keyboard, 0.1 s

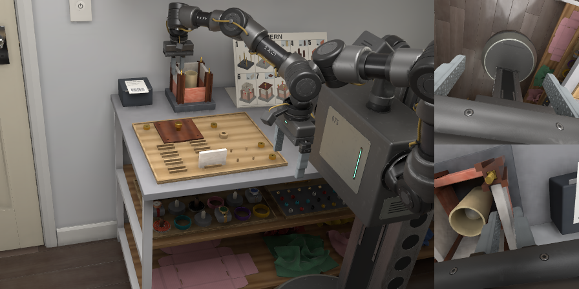R -91 841 1916, 0 100 0, -95 0 -31, 20. L 226 675 1061, 0 100 0, -33 0 94, 110. Base. Camera 982, 4 52 85, 100 -8 0

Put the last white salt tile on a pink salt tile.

R> r6
